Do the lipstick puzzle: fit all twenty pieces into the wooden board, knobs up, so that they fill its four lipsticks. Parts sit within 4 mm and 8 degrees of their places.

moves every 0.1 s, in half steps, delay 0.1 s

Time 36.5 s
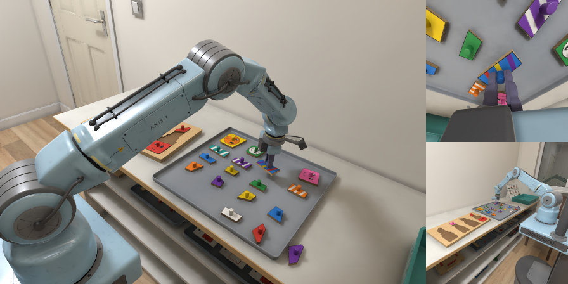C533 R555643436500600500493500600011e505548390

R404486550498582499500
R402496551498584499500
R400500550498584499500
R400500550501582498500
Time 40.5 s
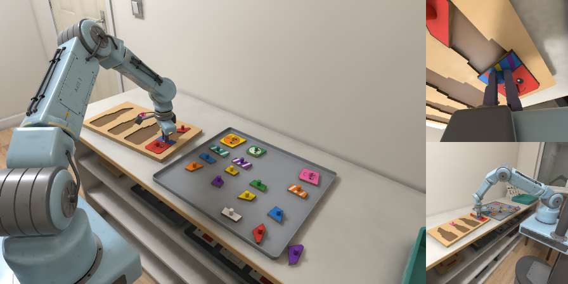C533 R463652483500600501545501411011e425550432

R499502502500500500515
R497502503
hold
R499500502
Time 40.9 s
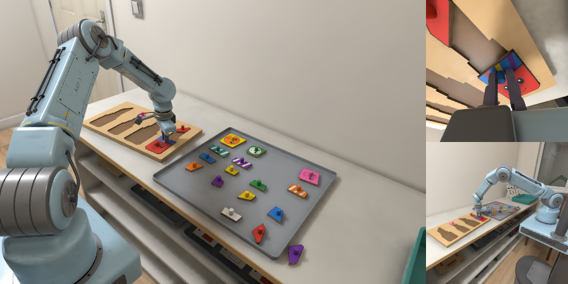C533 R463652483500600500545501411020e425550432

hold
hold
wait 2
R499474502
R502448505499502502500
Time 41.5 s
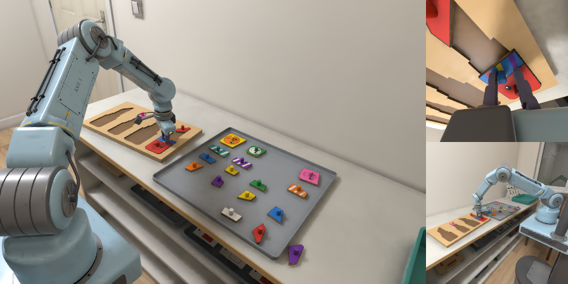C533 R463652483500600500545501411026e425551432

R530442506499518504500
R562458506498536506500
R592476507497554507500
R608490509498566510500
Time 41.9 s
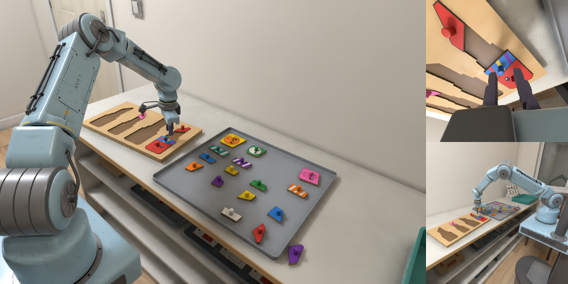C533 R469642484497600500533501406026e429547430

R618500511499570513500
R618502511501570513500
R618500511502570512500
R618500511504572510500
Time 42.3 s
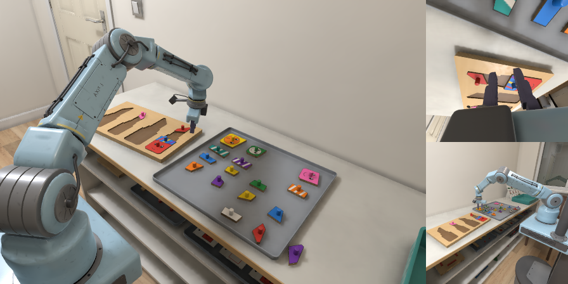C533 R494640486489599502482500402026e447556433

R618502513507572509500
R614504511507570509500
R599510512510568508500
R580518511510568506500
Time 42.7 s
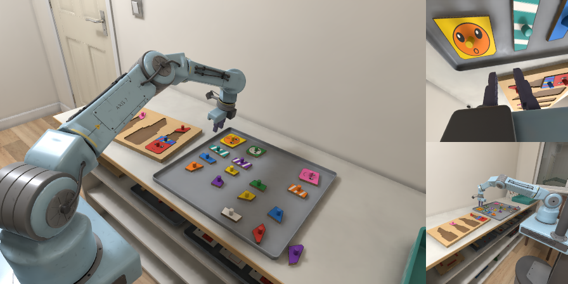C533 R520641489485598513433499425026e468570430

R553526508509560504500
R528530505507546503500
R509518504504524501500
R501506503503508499500
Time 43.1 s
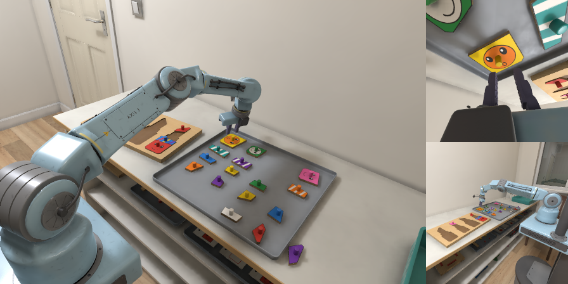C533 R532646490489596524408499461026e476577428

hold
hold
hold
hold
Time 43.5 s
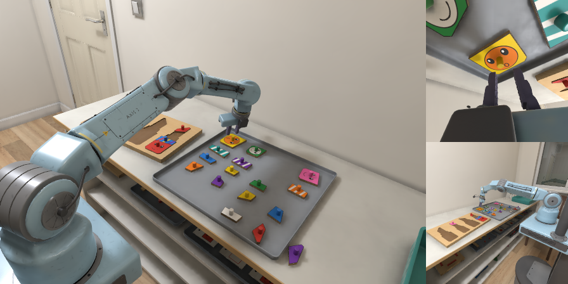C533 R532646491490596526407500464026e475577428

R502512501
R504524501e506524502
R504530501e503530503
R500526500500500500495
R496520499
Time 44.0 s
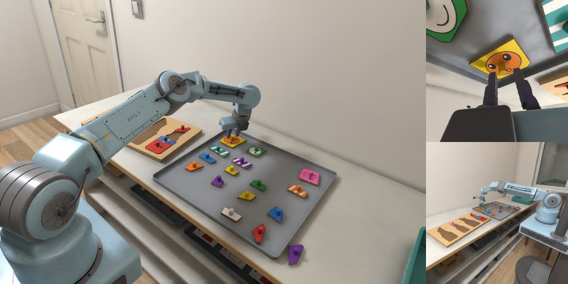C533 R533650491490596526407500464026e476581428

R496514499
hold
hold
R500500500500500500479
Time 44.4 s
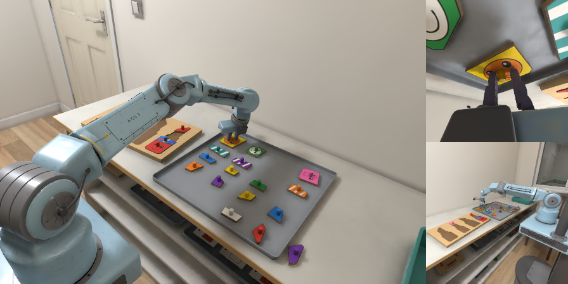C533 R532654491490596526407500464021e476582429

hold
hold
hold
hold
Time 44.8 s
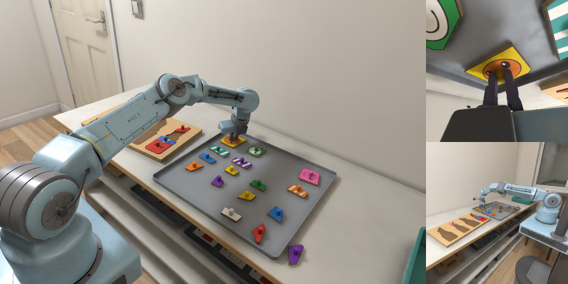C533 R532654491490596526407500464012e476582429

hold
hold
hold
R500476500
R496452500500496500500
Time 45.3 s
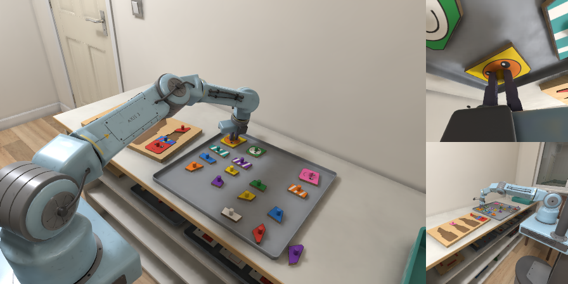C533 R532654491490596526407500464011e476582429

R474438500500484500500
R447440498502470501500
R408456499501454503500
R378476498501442503500
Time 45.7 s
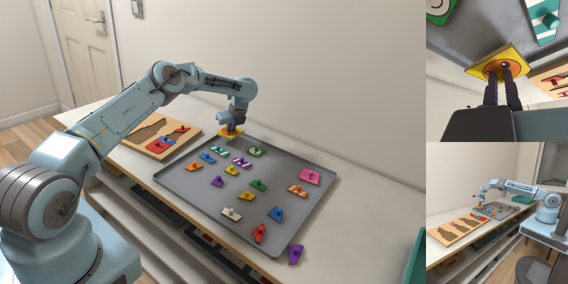C533 R526642491487596525412501453011e471571429

R367494498502438501500
R363498497502438501500
R363500499502438501500
R363500499501438503500
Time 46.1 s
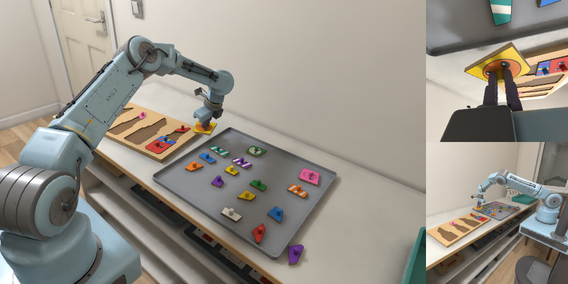C533 R499639490477595519440501420011e455557431

R363500497501438503500e434468499
R366500496502438501500e429474499
R363500497504438501500
R366500496504438501500
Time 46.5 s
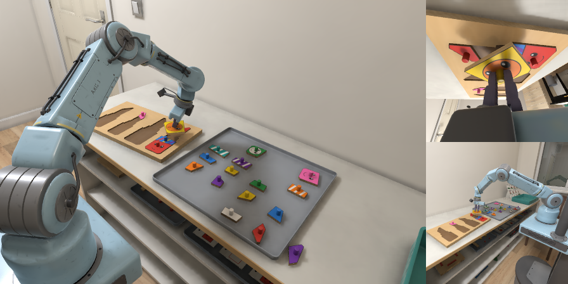C533 R469639490470595508483503401011e440550431

R374502497503438499500
R387508497503440499500
R417522497502450501500
R449532497502462501500
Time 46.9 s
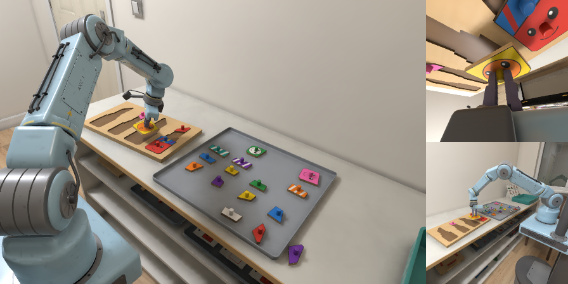C533 R442640489469595496530505405011e427547430

R477532499500478500500
R491524501
R500514500
hold
